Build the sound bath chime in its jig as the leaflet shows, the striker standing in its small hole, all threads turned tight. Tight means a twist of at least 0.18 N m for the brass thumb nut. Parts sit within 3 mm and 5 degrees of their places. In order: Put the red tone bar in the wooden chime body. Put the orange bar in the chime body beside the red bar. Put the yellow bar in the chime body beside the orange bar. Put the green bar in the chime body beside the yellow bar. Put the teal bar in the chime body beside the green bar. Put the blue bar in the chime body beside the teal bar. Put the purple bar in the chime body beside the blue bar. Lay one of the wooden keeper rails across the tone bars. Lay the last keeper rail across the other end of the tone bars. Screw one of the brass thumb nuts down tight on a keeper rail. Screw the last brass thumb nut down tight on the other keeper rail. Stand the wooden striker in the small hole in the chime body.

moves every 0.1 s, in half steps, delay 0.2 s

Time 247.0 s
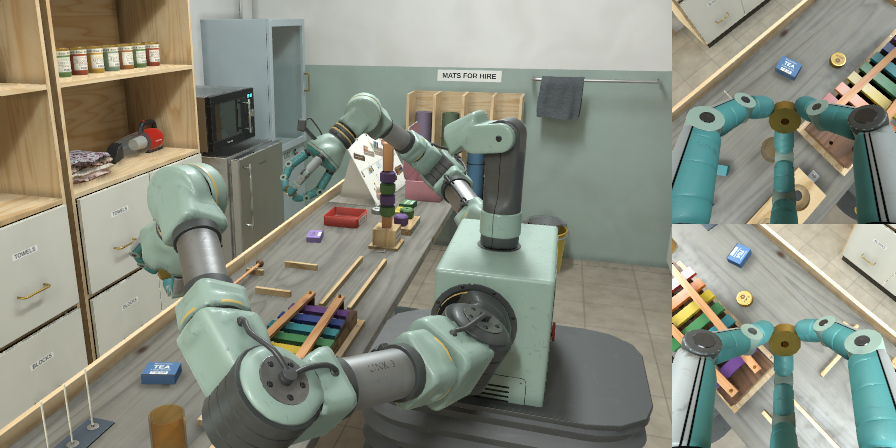C518 R477591601433567467492537593020t500482646i517509645m485508646e568592645 L437591482467567567563463568020t500519645i516491646m484491645e483589390

Rt501511495
Rt501511495 Li488509493
Rt501511495i485491492
Rt501511495
Rt501511495 L506502502502490488500
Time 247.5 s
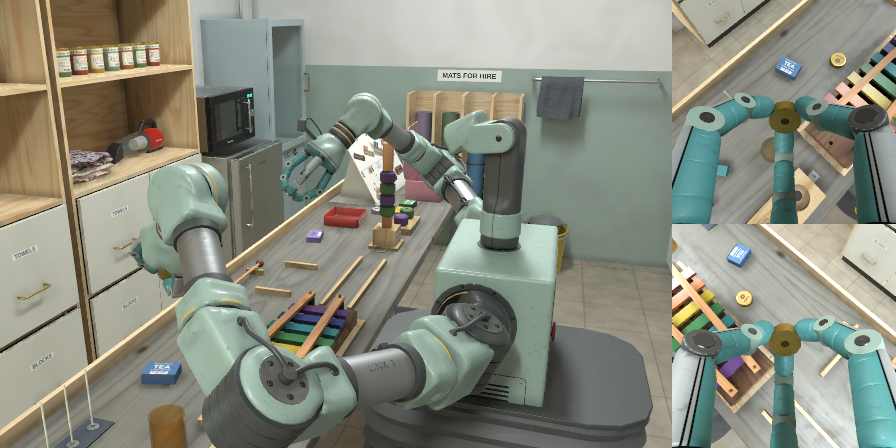C518 R477591601433567467492537593020t500482646i517509646m485509646e568592645 L437591483467567567563463568020t500519645i516491645m484491645e483589390

Rt501511495 L508510507506472470500
Rt501511495 L512520513509452450500
Rt501511495 L513528517512438436500
Rt501511495i484491492 L516532521512430430500
Rt501511495 L516532521512424430500
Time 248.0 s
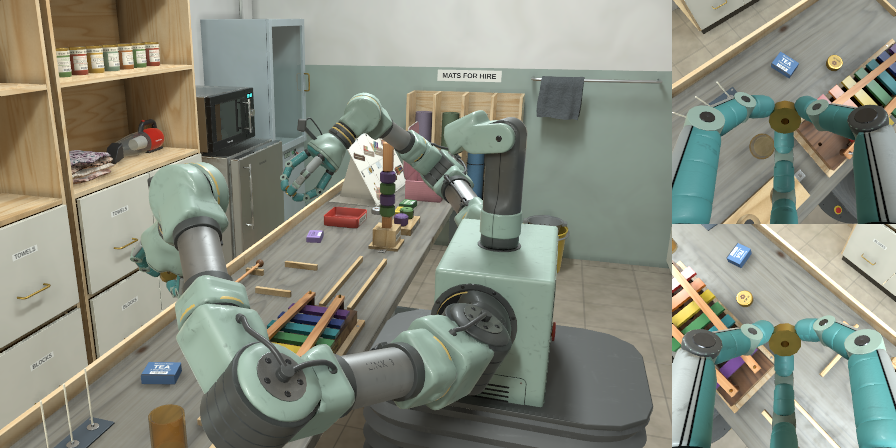C518 R477591601433567467492537593020t500482646i517509646m485509646e568592645 L437593483468569565550454574020t500519645i516491645m485491645e482589391

Rt501511495 L516532521511420432500
Rt501511495 L518532521511418434500
Rt501511495m512493494 L516532521510416436500
Rt501511495 L516532521508416435500
Rt501511495 L517532519507414439500
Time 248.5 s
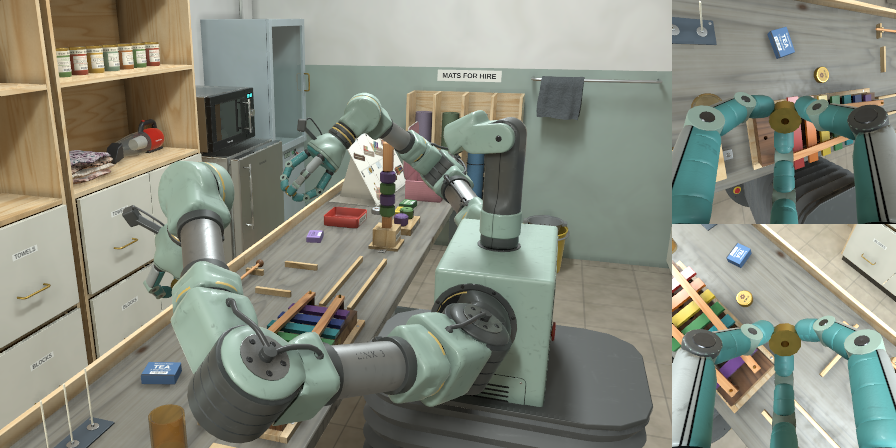C518 R477591601433567467492537593020t500482646i517509646m485509646e568592645 L440600487473579555483439578020t500519645i516491645m485491645e478587396

Rt501511495 L517534519506412441500
Rt501511494 L517534519505410444500e479488535
Rt501511494 L516534521504408446500
Rt501511495 L516532521503406448500
Rt501511495 L516532521503406450500i487508494m511509494
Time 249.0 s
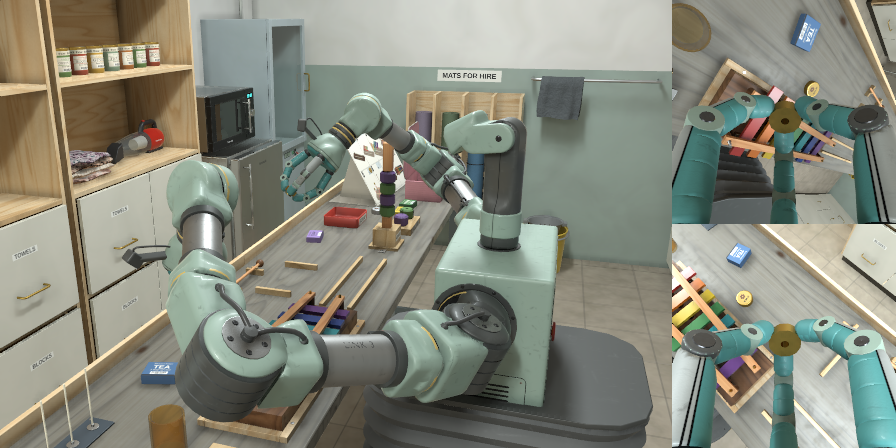C518 R477591601433567467492537593020t500482646i517509646m485508646e568592645 L443607491478587544421457545020t500519645i516492645m485491645e473585403

Rt501511495m513494493 L516532521500404453500
Rt501511495i484490491 L516532521499404455500
Rt501511495 L516532521498402459500
Rt501511495i485490491 L516534521497400461500
Rt501511495 L517532519496400465500
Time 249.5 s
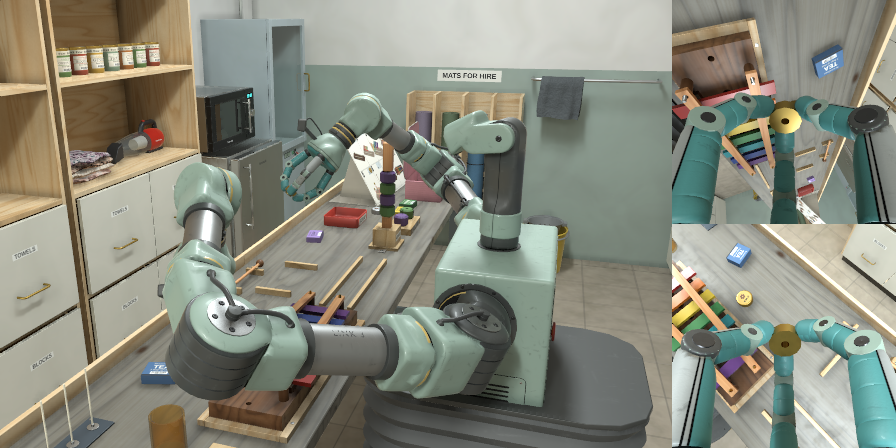C518 R477591601433567467492537593020t500482645i517509646m485508646e568592645 L446614495484593532402489484020t500519645i516491646m484492645e469584411

Rt501511495 L517532519495400466500
Rt501511495i485491492 L517532519494398468500
Rt501511495 L516534521491398471500i488508493m513507493
Rt501511495 L516534521490398473500
Rt501511496 L516534521489398477500
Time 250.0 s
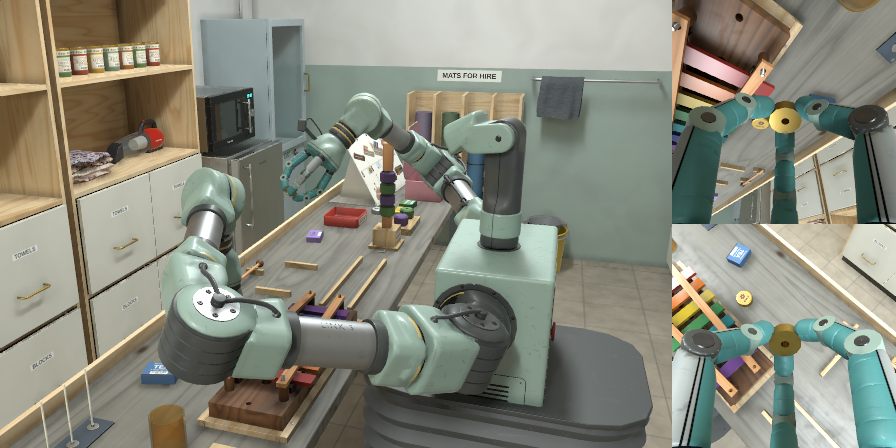C518 R477591601433567467492537593020t500482645i517509646m485509646e568592645 L449622499490597520435509425020t500519645i516491646m484492645e464585420

Rt501511496 L515534518488396481500
Rt501511495 L514534515487396483500
Rt501511495 L512534513486404485500
Rt501511495 L511530510487416489500
Rt501511495 L508522507490440492500
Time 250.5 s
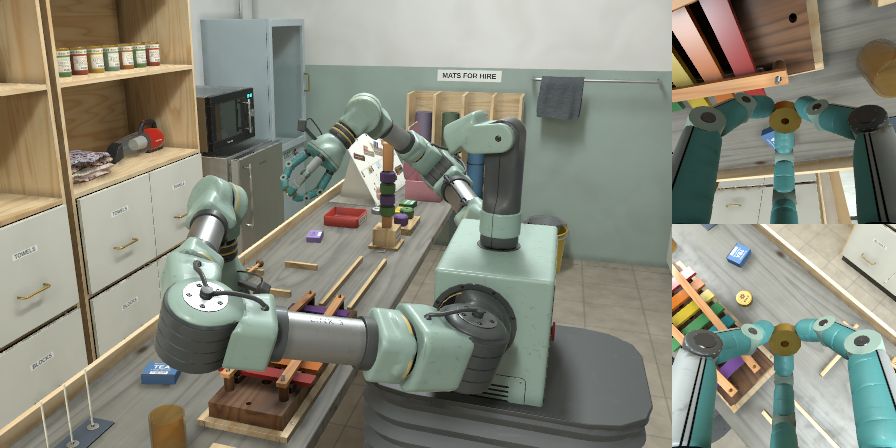C518 R477591601433567467492537593020t500482646i517509646m485509646e568592645 L452629503496600507501507400020t500519645i516491646m484491645e460588430

Rt501511495 L505510504495464496500
Rt501511495
Rt501511495
Rt501511495m512493494
Rt501511495
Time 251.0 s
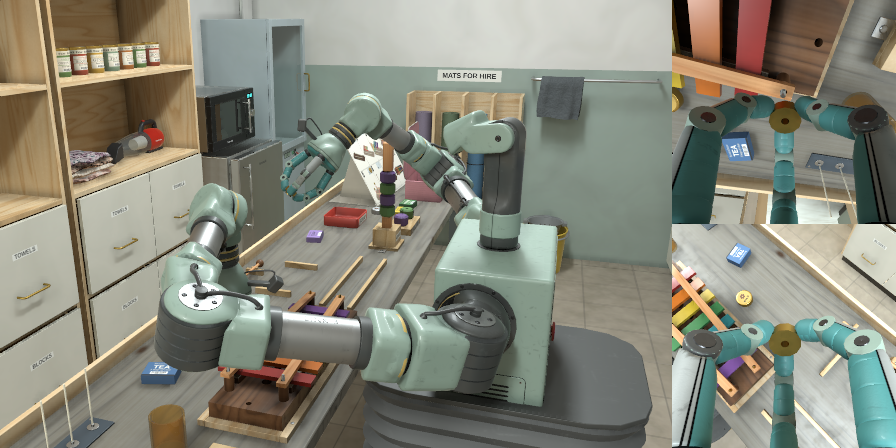C518 R477591601433567467492537593020t500482646i517509646m485509646e568592645 L454634505500600500541500409020t500519645i516491646m484491645e458590436

Rt501511495
Rt501511494i484491491
Rt501511494 L501498496
Rt501511494
Rt501511495m513494493
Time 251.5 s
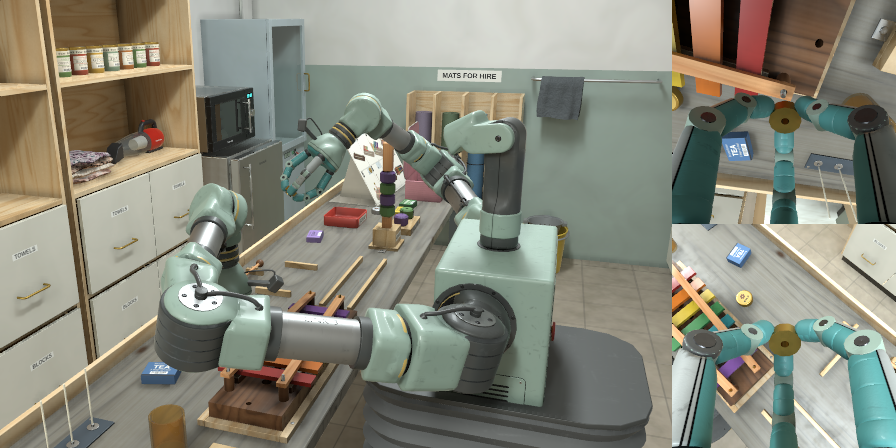C518 R477591601433567467492537593020t500482646i517509646m485508646e568592645 L454634505500600500541500409020t500519645i516491646m484491645e458591436

Rt501511495 L501498496
Rt501511495i485490491
Rt501511495i485490492 Lm512508494
Rt501511495
Rt501511495
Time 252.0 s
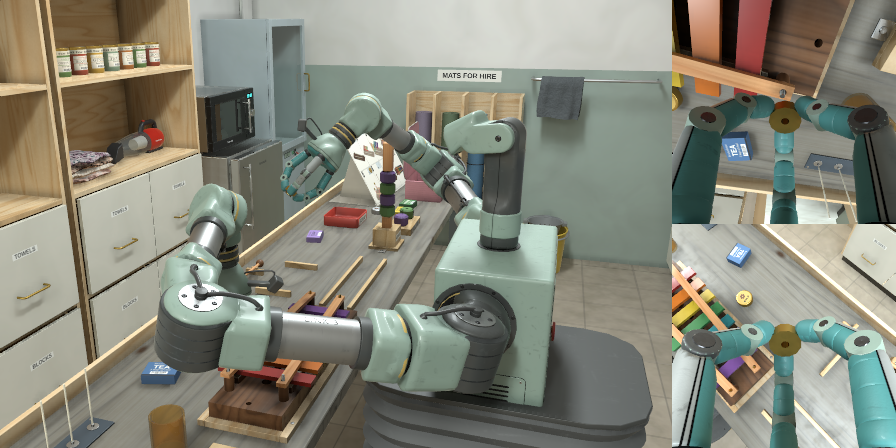C518 R477591601433567467492537593020t500482645i516510646m485509646e568592645 L454634504500600500541500409020t500519645i516491646m484491645e458591436

Rt501511495 L501506498
Rt501511495 L502514501
Rt501511495 L502524501
Rt501511495 L502526501499500502500
Rt501511495 L502526501
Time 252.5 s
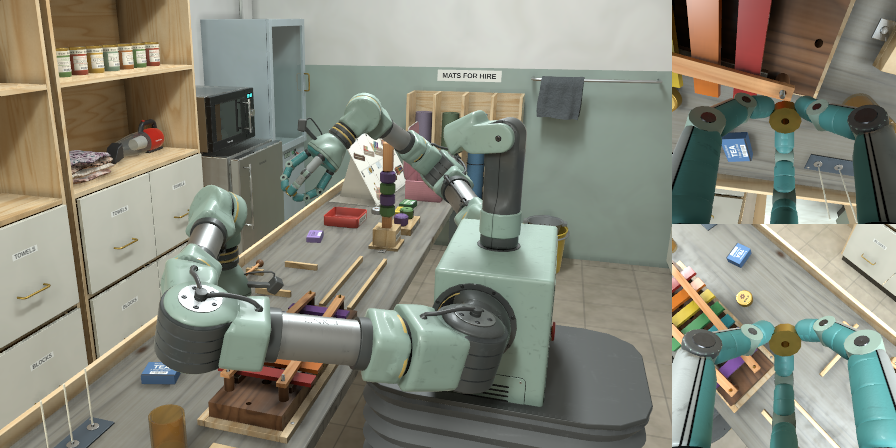C518 R477591601433567467492537593020t500482645i517509646m485509646e568592645 L454635504500600500541500409020t500519645i516491646m484491646e458591436

Rt501510495 L502522501
Rt501510495 L502516501
Rt501511495 L501512498
Rt501511495i484490491 L501510498
Rt501511495 L501510496
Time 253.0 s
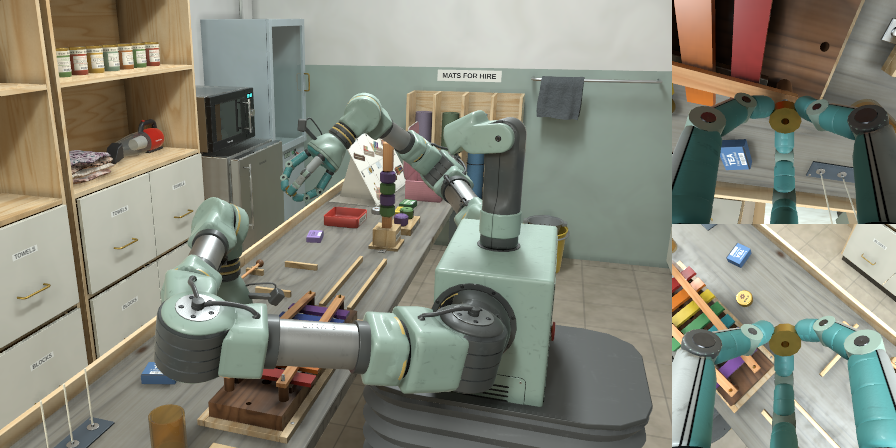C518 R477591601433567467492537593020t500482645i517509646m485509646e568592645 L454640505500600500541500409020t500519645i516491646m484491646e457595436

Rt501511495 L501510498
Rt501511495 L501510498
Rt501511495
Rt501511495
Rt501511495
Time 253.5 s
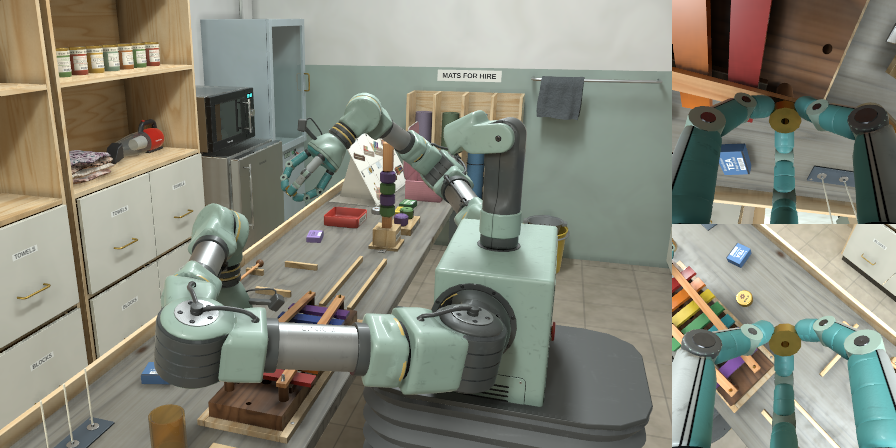C518 R477591601433567467492537593020t500482645i517509646m485509646e568592645 L454642505500600500541500409020t500519645i516491646m484491646e457596436

Rt501511495
Rt501510495
Rt501510495
Rt501511495 L501500496500528500500
Rt501511495 L501500496500574500500
Rt501511495 L501500496500616500500
Rt501511495 L501500498500640500500
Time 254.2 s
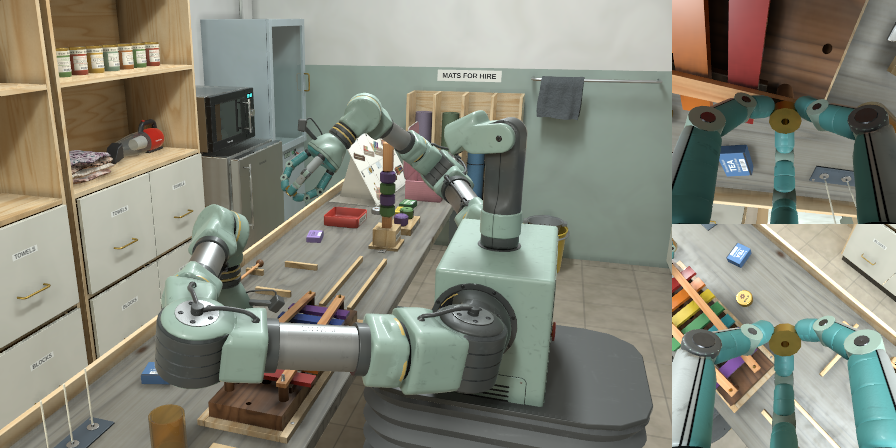C518 R477591601433567467492537593020t500482645i517509646m485509646e568592645 L454642505500600500536500407020t500519645i516491646m484492646e457596436

Rt501511495 L501500498500648500500
Rt501511495 L499500497500650500500
Rt501511495 L499500497500650500500
Rt501511495 L499500497500650500500
Rt501511495 L499500497500652500500i488509493m512507494
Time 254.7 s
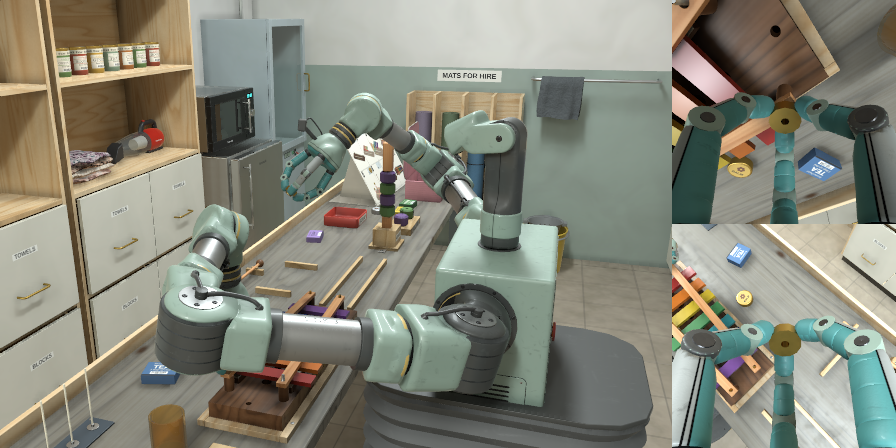C518 R477591601433567467492537593020t500482645i517509646m485509646e568592645 L454642505500600500445500416020t500519645i516491646m484492645e458591435

Rt501510495 L499500497500652500500
Rt501510495i484491491 L501500498500652500500
Rt501511496m512493494 L500500500500652500500
Rt501511496 L500500500500652500500
Rt501511496i484490491 L500500500500652500500
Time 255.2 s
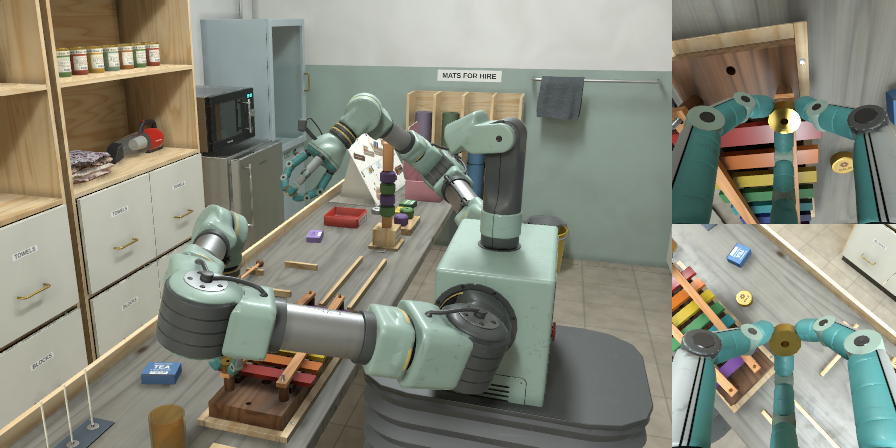C518 R477591601433567467492537593020t500482645i517509646m485509646e568592645 L454643505500600500400500504020t500518645i516491646m485491645e459586435

Rt501511495 L500500500502650501500
Rt501511495 L500500500502650501500
Rt501511495 L500500500502652501500
Rt501511495 L501500498500652500500
Rt501511495 L500500500500652500500
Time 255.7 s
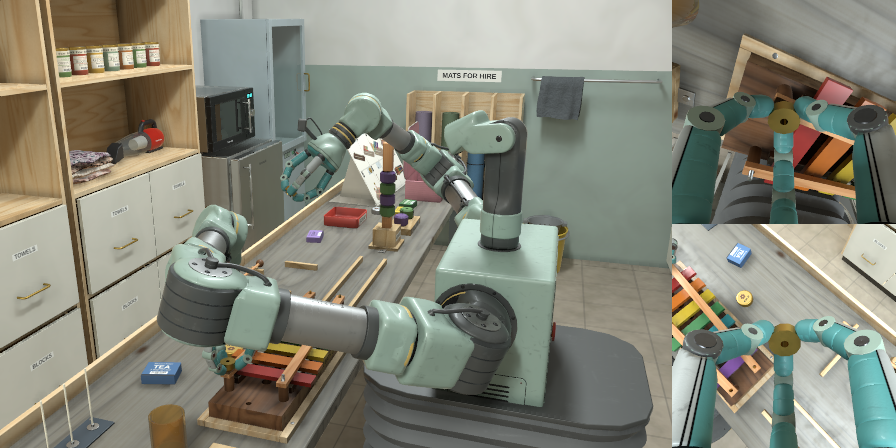C518 R477591601433567467492537593020t500482646i516509646m485508646e568592645 L454643505500600500452500588020t500518645i516491646m485491646e460582435

Rt501511495 L502500501500652500500
Rt501511495 L502500501500652500500
Rt501511495 L503500499500652500500
Rt501511495m512494494 L503500499500652500500
Rt501511495 L503500499500652500500
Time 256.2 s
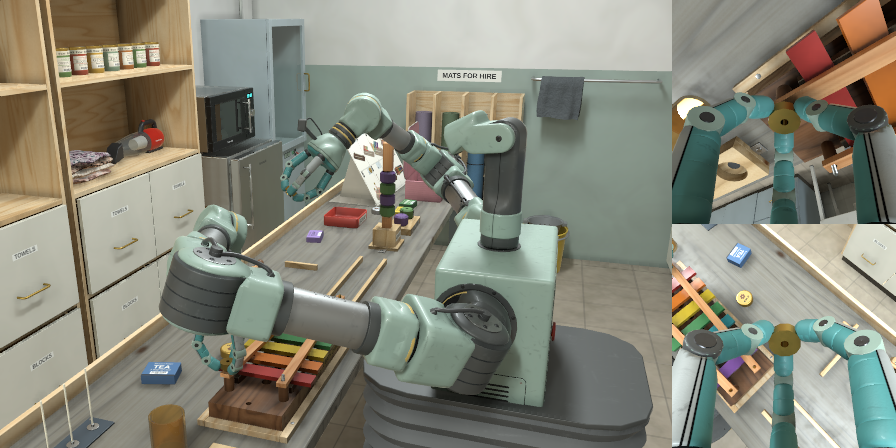C518 R477591601433567467492537593020t500482646i516509646m485508646e568592645 L453643505500600499551500586020t500518645i516491646m484491646e462578435

Rt501511495 L503498499500650500500
Rt501511495 L503498499500650500500
Rt501511495 L501500498500650500500
Rt501511495 L501500498500650500500
Rt501511494 L501498498500622500500
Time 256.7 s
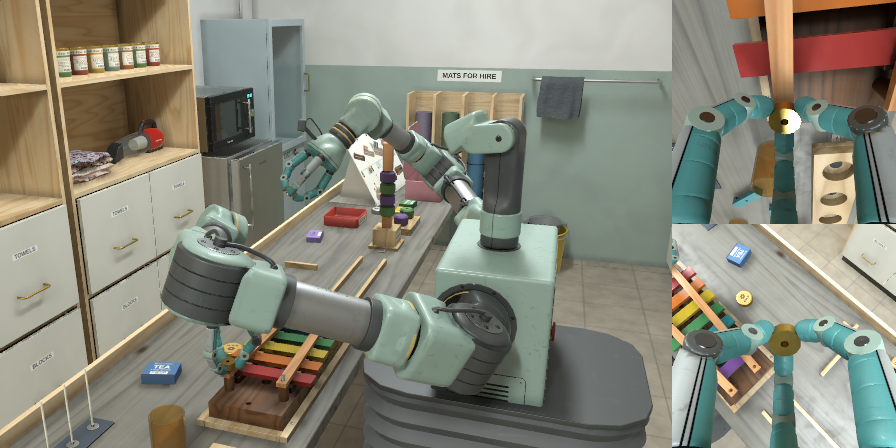C518 R477591601433567467492537593020t500482646i516509646m485508646e568592645 L454643505500600499600500500020t500518645i516491645m484491646e463576435

Rt501511494 L501498498500578500500
Rt501511494
Rt501511495
Rt501511495i485490491
Rt501511495
